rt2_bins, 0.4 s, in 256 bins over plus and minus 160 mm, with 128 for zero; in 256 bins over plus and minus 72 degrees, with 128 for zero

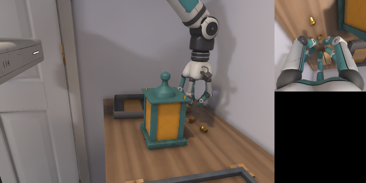R 694 82 93, 0 0 -100, -36 93 0, 32, tips 0 -24 146, 23 -7 146, 14 19 147, -14 19 146, -23 -7 146. Base. Camera 369 -463 342, 19 92 -34, 98 -19 1

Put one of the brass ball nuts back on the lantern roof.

0 127 128 92 128 128 128 203 128 128 128 128 128 128 128 128 128 128 128 128 128 128 128 128 128 128
